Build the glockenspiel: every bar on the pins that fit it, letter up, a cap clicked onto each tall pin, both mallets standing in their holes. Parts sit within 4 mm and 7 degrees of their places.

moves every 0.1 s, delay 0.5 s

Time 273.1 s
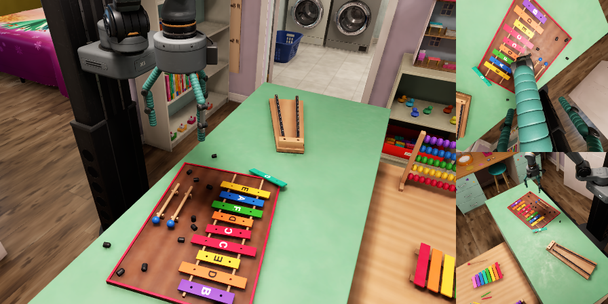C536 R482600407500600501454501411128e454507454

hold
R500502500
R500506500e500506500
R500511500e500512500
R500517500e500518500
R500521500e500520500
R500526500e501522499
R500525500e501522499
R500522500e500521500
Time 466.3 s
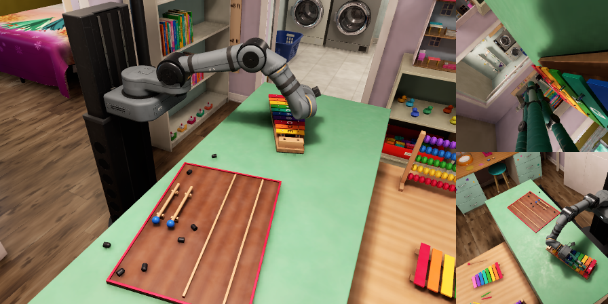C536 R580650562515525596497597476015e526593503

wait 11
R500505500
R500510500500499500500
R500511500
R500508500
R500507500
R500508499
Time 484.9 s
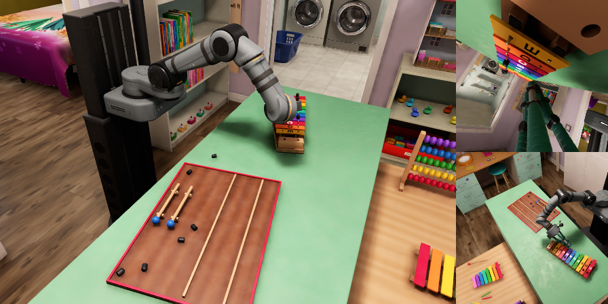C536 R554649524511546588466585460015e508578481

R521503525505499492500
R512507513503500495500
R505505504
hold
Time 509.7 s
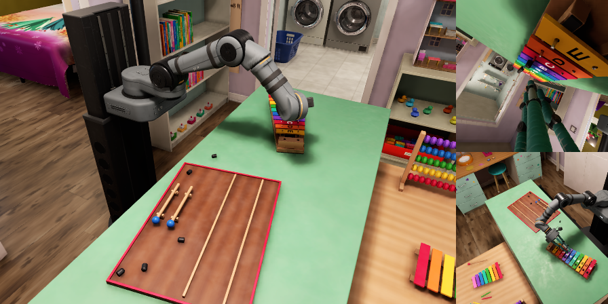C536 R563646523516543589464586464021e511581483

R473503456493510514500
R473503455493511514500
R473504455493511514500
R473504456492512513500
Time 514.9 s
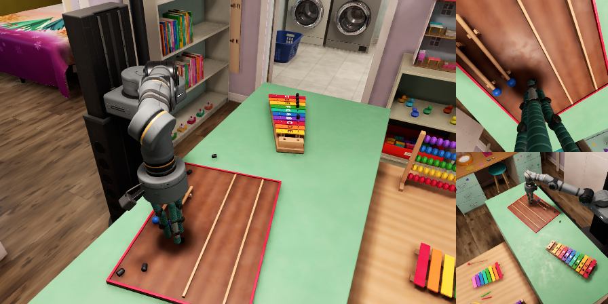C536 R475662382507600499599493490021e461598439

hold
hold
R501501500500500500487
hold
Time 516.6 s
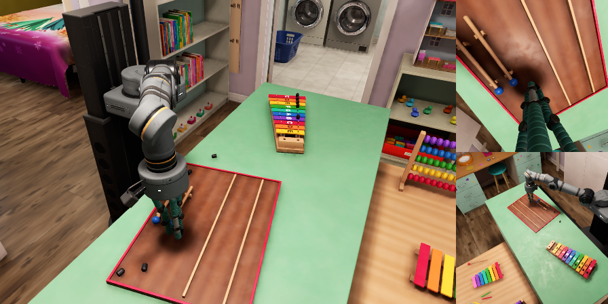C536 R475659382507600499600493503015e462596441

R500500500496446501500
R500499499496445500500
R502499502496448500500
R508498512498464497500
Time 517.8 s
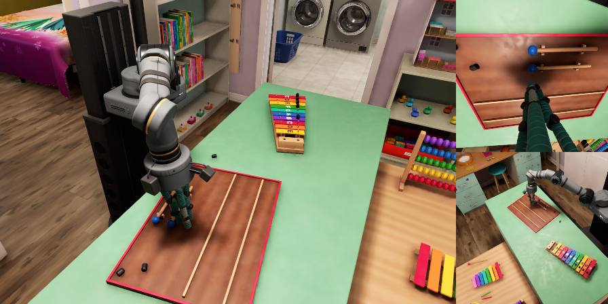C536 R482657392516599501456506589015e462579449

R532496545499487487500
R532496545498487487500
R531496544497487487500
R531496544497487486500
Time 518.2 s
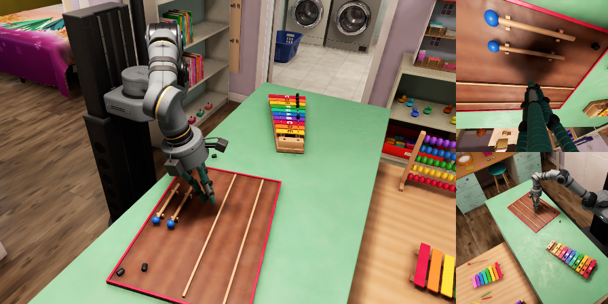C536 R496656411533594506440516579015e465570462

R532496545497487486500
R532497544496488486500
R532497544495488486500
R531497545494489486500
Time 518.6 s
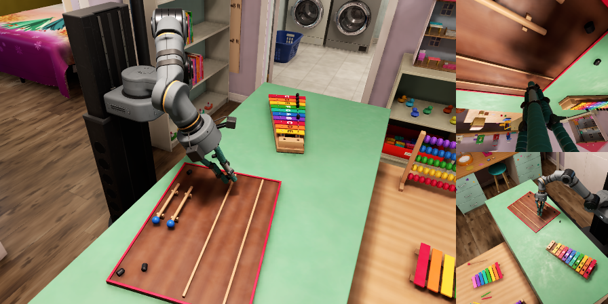C536 R510654430549586511431531565015e467564474

R532497545494489485500
R532496545494490485500e508505521
R532496544493491485500
R532496545492491485500
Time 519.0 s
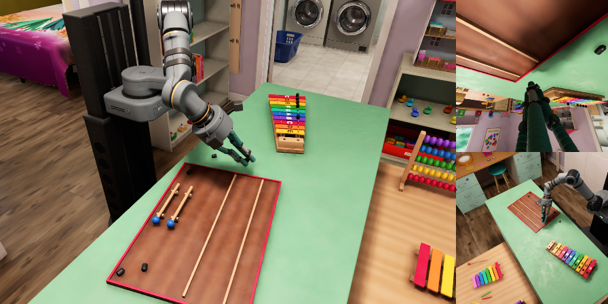C536 R524652449564575516429549550015e470561484

R532497545492491485500
R532498545492492485500
R532497545492493485500
R532497545491493484500
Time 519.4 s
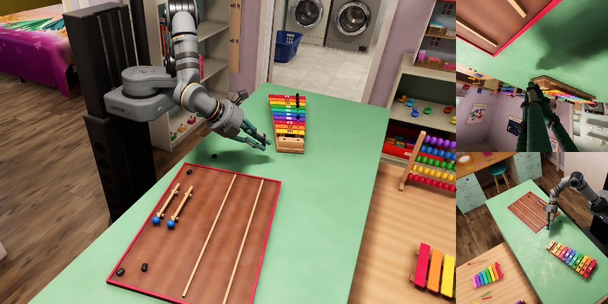C536 R537651469576562520435568533015e473562492

R532497545491494484500
R531497542491495485500
R527498539492496487500
R519503528494497490500
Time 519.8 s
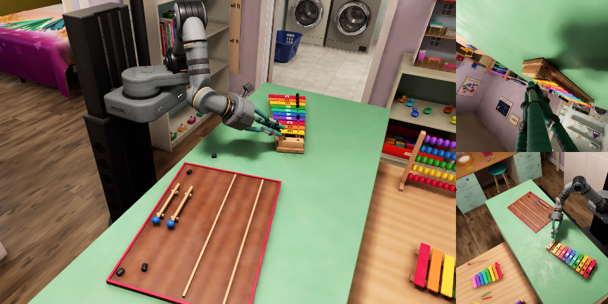C536 R551649488585546524449584517015e478565500

R511507515496498493500
R504506505
R501502501499500499500
hold
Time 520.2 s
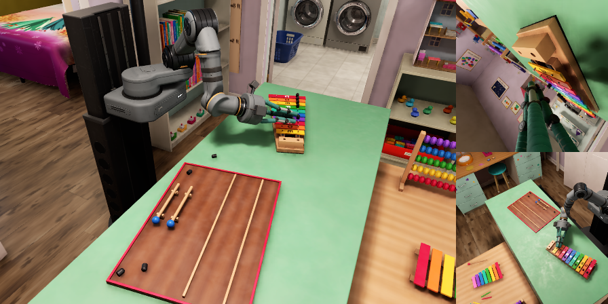C536 R565648507592530527469595501015e486572507

hold
hold
hold
hold
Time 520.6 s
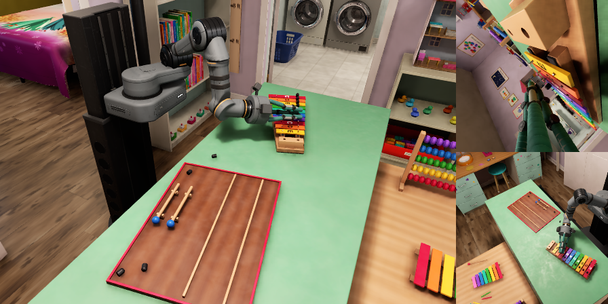C536 R571650515594521528480598494015e491579509

hold
hold
hold
hold
hold
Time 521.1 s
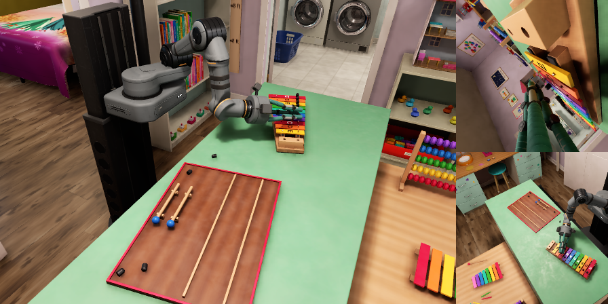C536 R571650515594521527480598494015e491579510

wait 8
R502505503
R503510505
R502511504
R500508501
R499507499
R499507499500500501500
R498508500
R498505500
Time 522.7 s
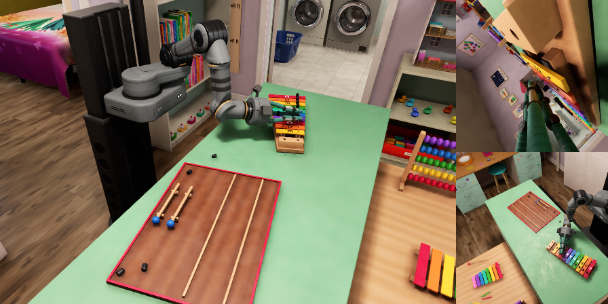C536 R572653516594521528480598494015e492580509

R498504500500500502500
hold
hold
hold
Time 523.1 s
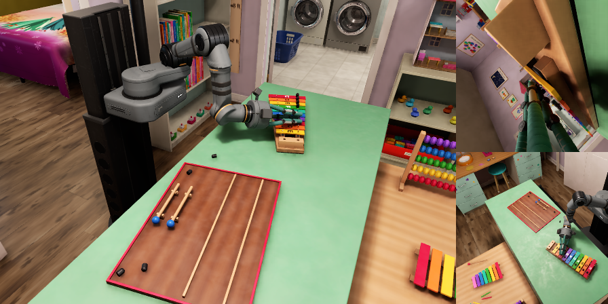C536 R572655516594521527480598494015e493583508

hold
R500500500500500500500
hold
hold
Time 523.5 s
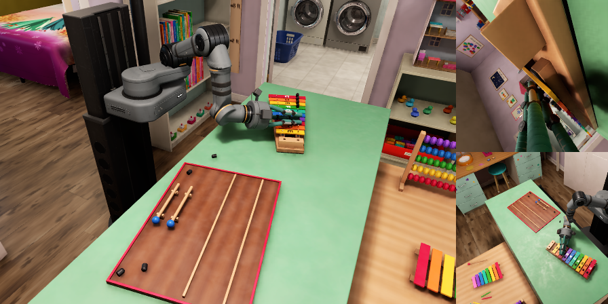C536 R572656516594522527479598494015e493583508

hold
R500500500
hold
hold
hold
R500500500500500500510
R500500500500500500505
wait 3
R500497500
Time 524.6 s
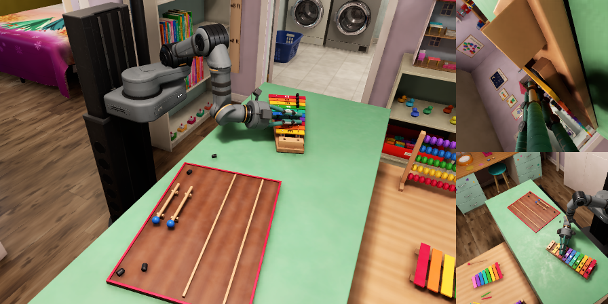C536 R572656516594522527479598494015e493583508

R500494500
R502492501
R506491501
R506493501
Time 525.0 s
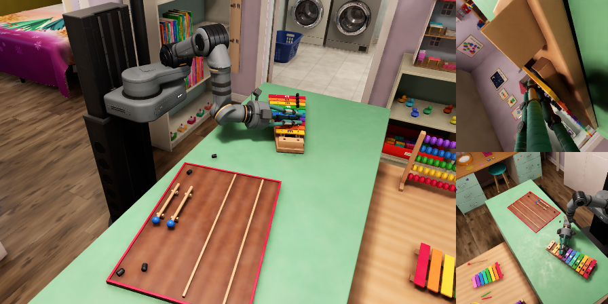C536 R571656516594522527479598494020e493583508

hold
hold
hold
R500501501500500500480
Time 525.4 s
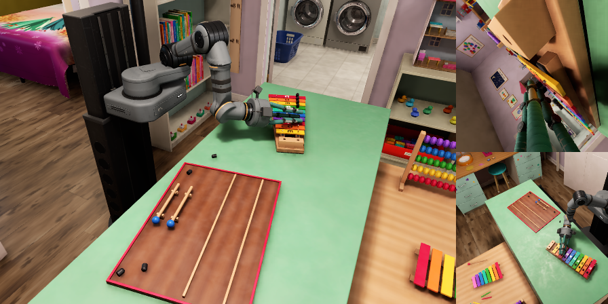C536 R572653516594522527479598494020e493581509

R500502501
R500505500
R500508500
R499511500500500502500
R498513500499500504500
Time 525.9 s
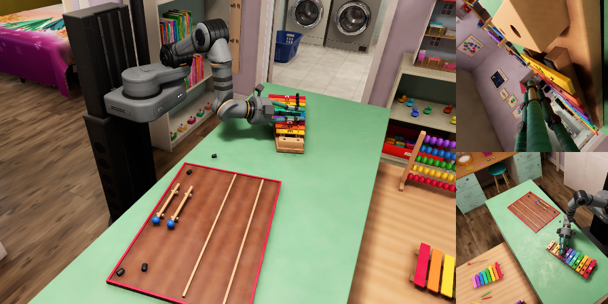C536 R573652516594522527479598494020e493580510

R497516500499500505500
R497520500499500506500
hold
R497519501499499505500
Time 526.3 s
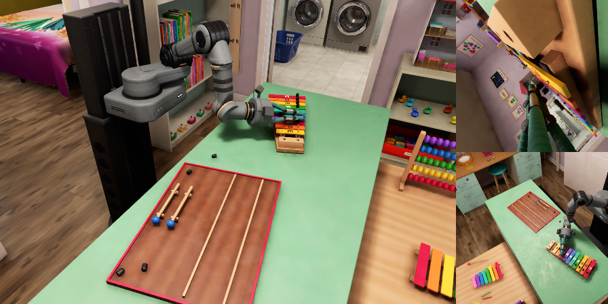C536 R573654516594522527479598494002e494582510

R498511501500499503500
R499502501501499501500
R500497501501500500500
R500494500
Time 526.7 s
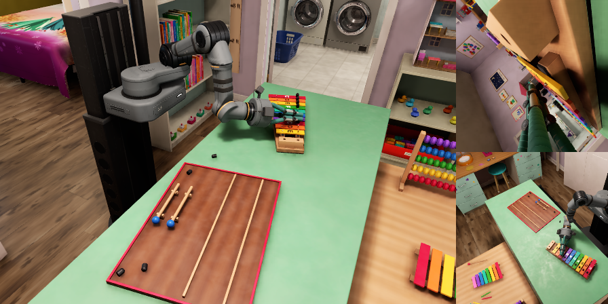C536 R573654516594523527478597494002e494582510

R500494500
hold
R500500500
hold
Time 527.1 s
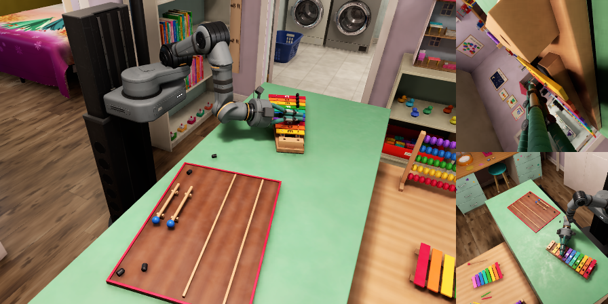C536 R573654516594522527479597494002e494582509

R500499501
R501500507
R502500514
R503500518
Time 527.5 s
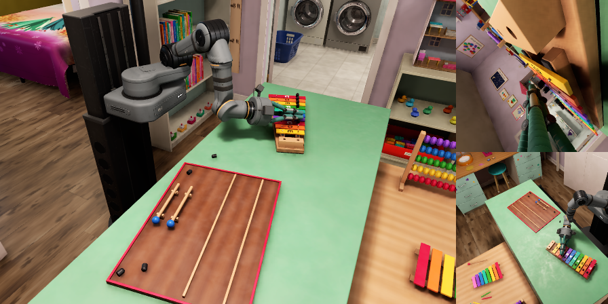C536 R573652516594522527478598495002e494580510

R503500518
R502500512
R501501505
R500504500
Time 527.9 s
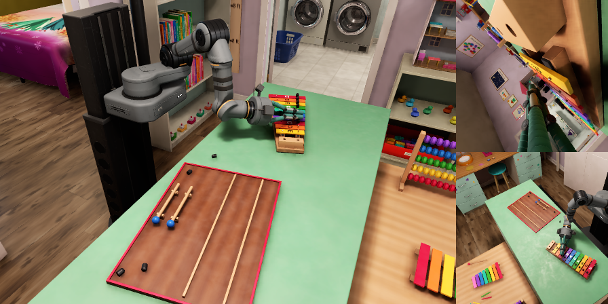C536 R573652517594522527479598495002e494580511

R500508499
R499511499499500502500
R498515500499500504500
R497519501499500506500
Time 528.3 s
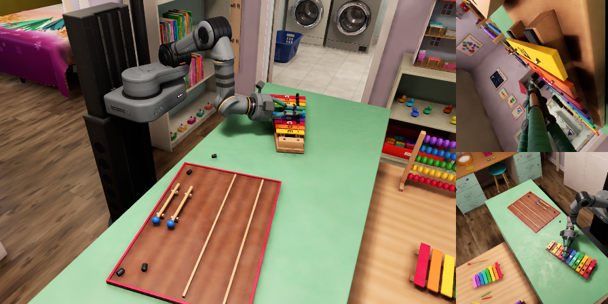C536 R574652524594522527479598495002e495580516

R496523501498499507500
R496524501
R497522501
R498513501500499504500
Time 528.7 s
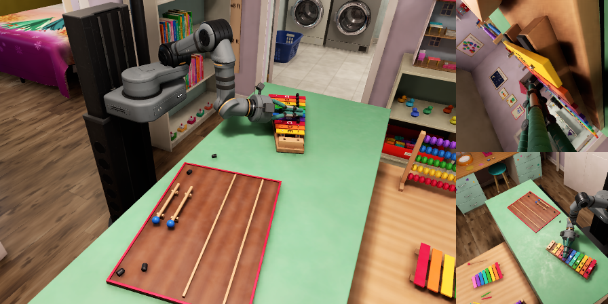C536 R575654524594522527479598494002e496581515

R499503501501499501500
R499498501501500500500
R499495501
R499494501500500500500
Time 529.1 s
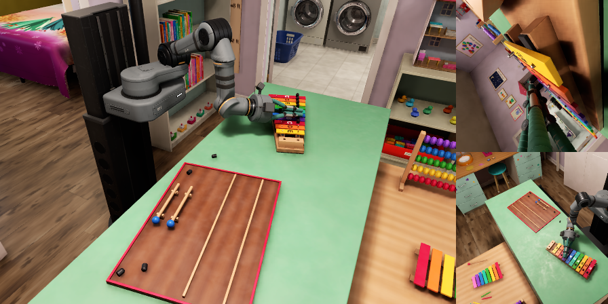C536 R575654524594523527478597493002e496581515

hold
hold
hold
R499491498499500500519
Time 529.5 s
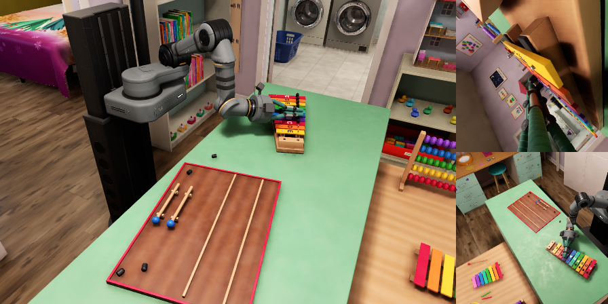C536 R575654524594522527479598494002e496581515

R495483495498500502500
R482484485495499506500
R469490475491498510500
R460497467488498512500
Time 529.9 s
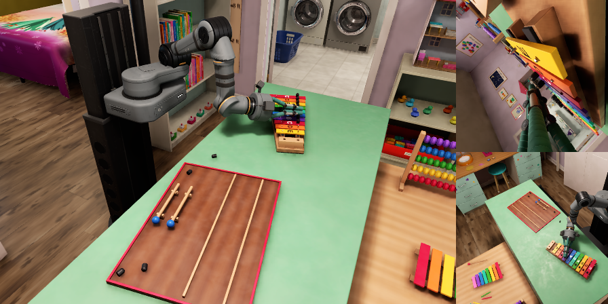C536 R574652524594522527479598494002e495580515

R457503465487498513500
R456505464488497514500
R456506463488496515500
R456506463488495515500
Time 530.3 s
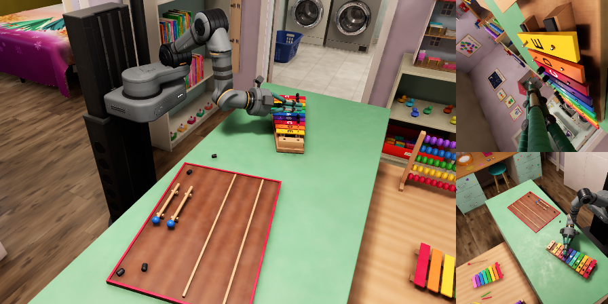C536 R571647522592527527475596490002e491572516

R456506464488495515500
R456507464488495515500
R456506464489494515500
R456506464489493515500
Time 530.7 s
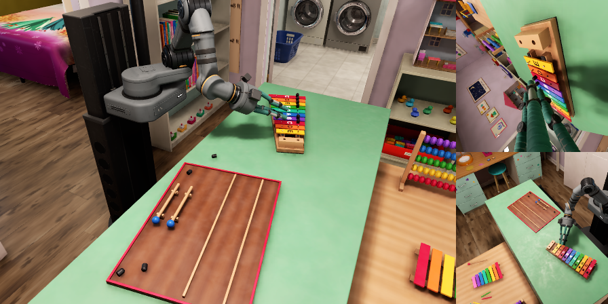C536 R553647508585548523459587473021e479560515

R456507463489493516500
R457507464490494516500
R457506464490493516500
R456506464491493516500
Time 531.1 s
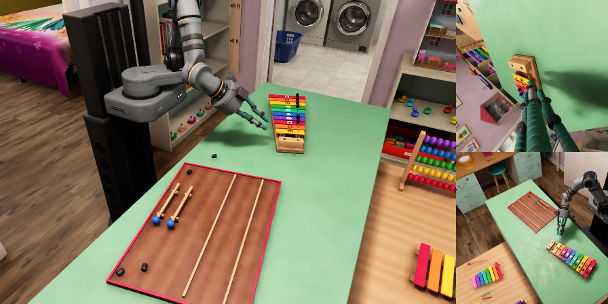C536 R534649492571568518444570456021e472554514

R456507464492493516500
R456507464492492516500
R457507464492492516500
R457507464492492517500e501508486
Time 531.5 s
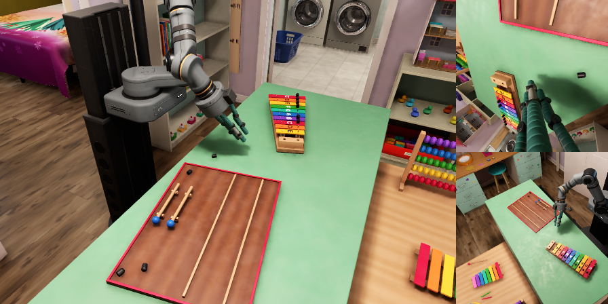C536 R516652477553584512436549441021e469551511

R457507465493492517500
R459506467494492516500
R462506468495493515500
R472507476496495511500
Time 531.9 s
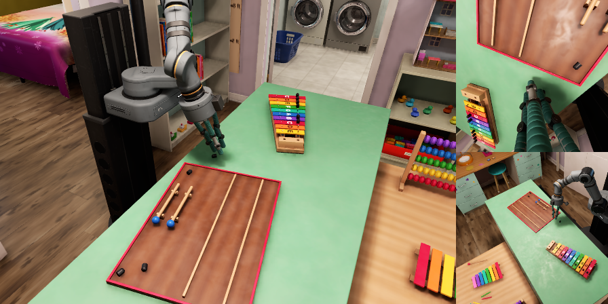C536 R497655462531595506435526429021e468552506

R482507485497497507500
R492504494498498504500
hold
R500500500
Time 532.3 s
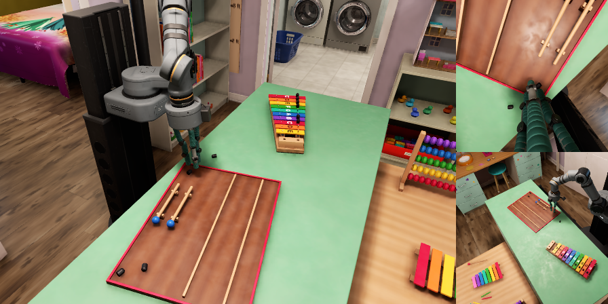C536 R479657447508600499441504420021e467555498

hold
B500501500
B500510500
B500524500
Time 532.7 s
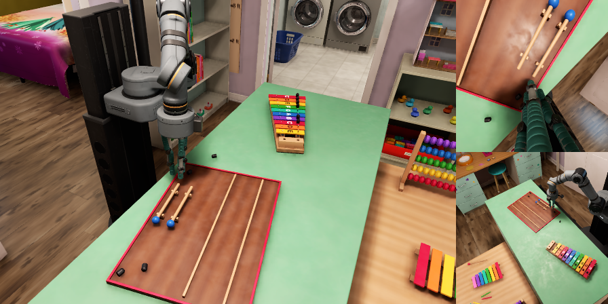C536 R470660440497600495445494417021e467557494

B500536500
B500537500
B500526500
hold
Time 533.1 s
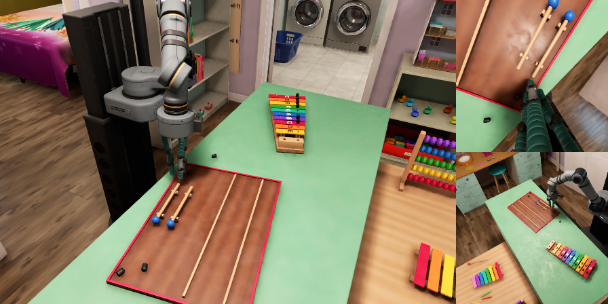C536 R470660440497600495446494416021e468557494

hold
hold
hold
hold
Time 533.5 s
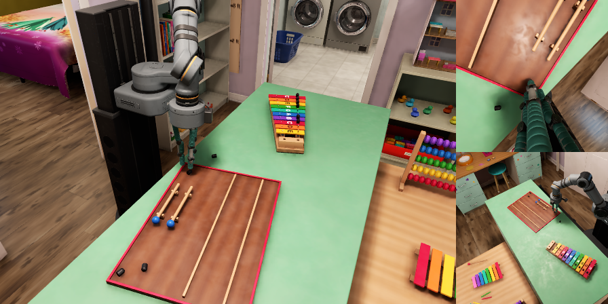C536 R477659453496600494446493416021e473557505

hold
hold
hold
R499500500
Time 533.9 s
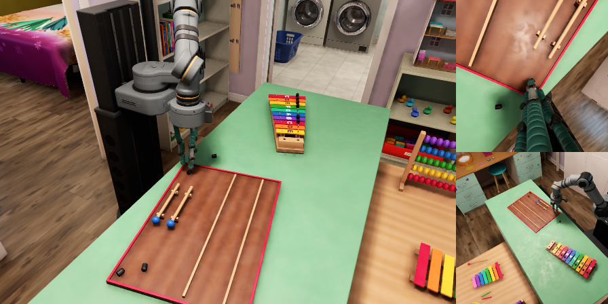C536 R477660453497600495445494416021e474557508

hold
hold
hold
hold
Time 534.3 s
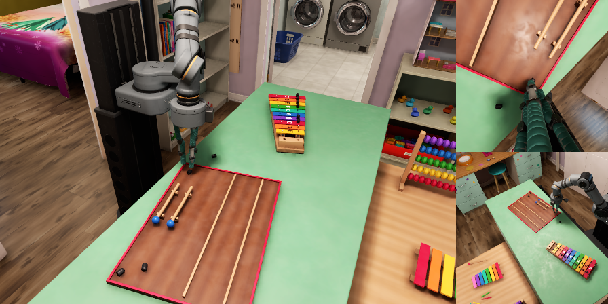C536 R477660453497600494446493416021e474557507

hold
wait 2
R505506499500500501500
R508512499500501501500
R507513499
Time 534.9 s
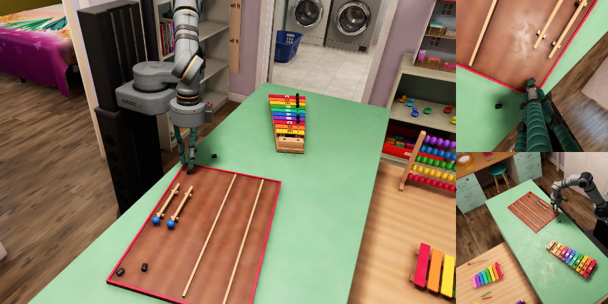C536 R477660453497600494445493416021e474557507

R502510499
R499507500
R499505500
R500503500
hold
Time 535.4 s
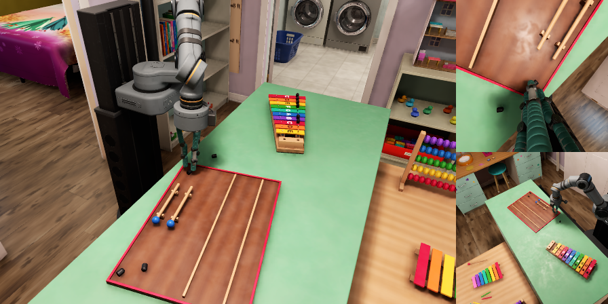C536 R479663453495600495445493417021e476558506

hold
R500500500500500500487
R500500499
hold
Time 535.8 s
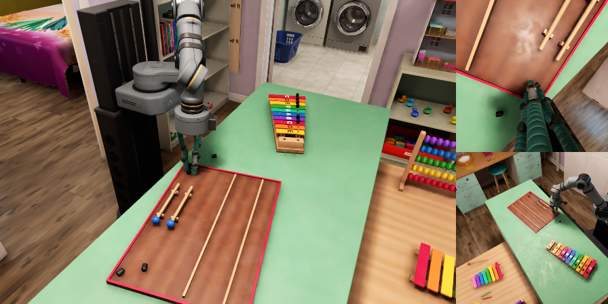C536 R479666452496600494445493417021e476559505

R500499500
R501491502500500499500
R504483505501501498500
R515480515503503493500
R528483525506504489500
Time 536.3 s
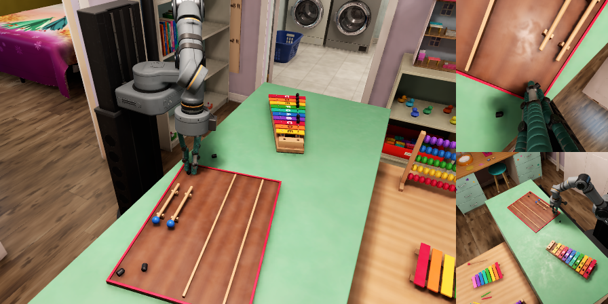C536 R479666452496600494445493417017e476560505

R536488533508505486500
R540492536508506485500
R540494537509506484500
R541494538510506484500
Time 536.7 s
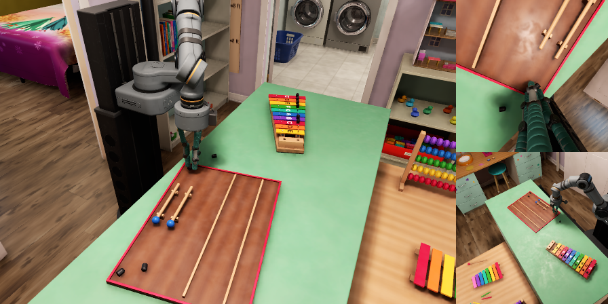C536 R480661454498600495444495418015e476558507

R541495537510506484500
R541496537510506485500
R541496537511505485500
R541495538511505485500
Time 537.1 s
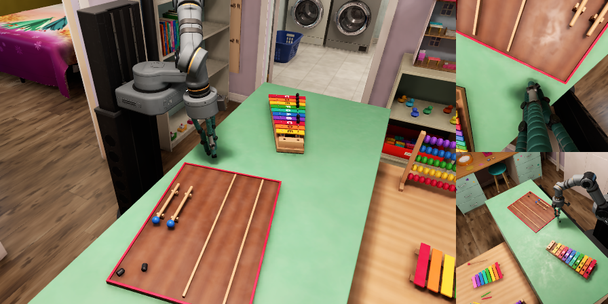C536 R496656468518598505438515423015e475554513

R541495538512505485500
R540496538512505486500
R541496538512505486500e507508504
R541496538512504486500e509510504
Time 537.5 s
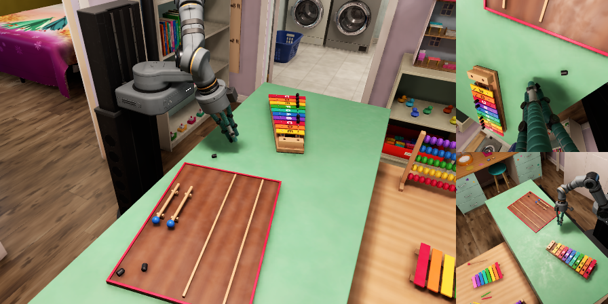C536 R513654484540590516438540433015e476552518

R540496538512504486500e510511501
R540496537512504487500
R541496537513503487500
R541497538513503487500
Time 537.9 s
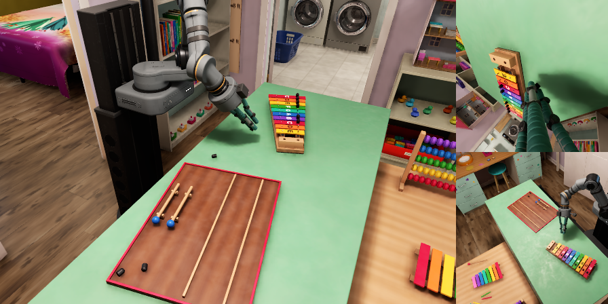C536 R531652500559576526444562446015e478553520

R540497538513503487500
R540496537512503487500
R538497535512502488500
R534499532511501489500
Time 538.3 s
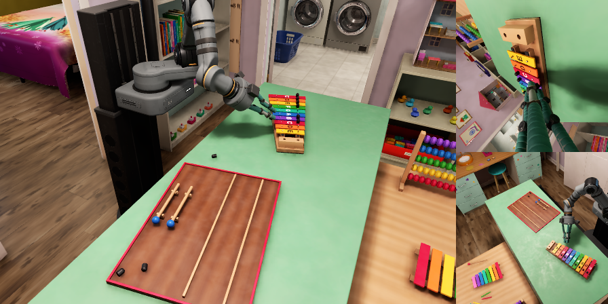C536 R548650516574558534455581462015e482558521

R524504523509501492500
R513507513506501495500
R505506505
R501502502500500499500
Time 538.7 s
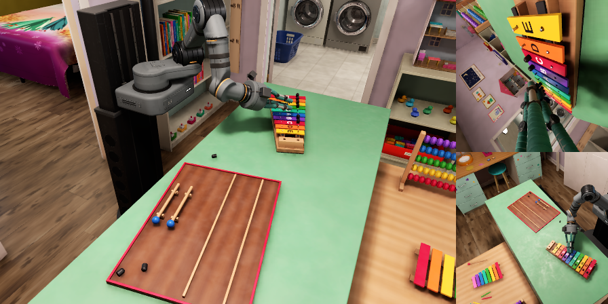C536 R566648531585536539470593479015e491566521

hold
hold
hold
hold
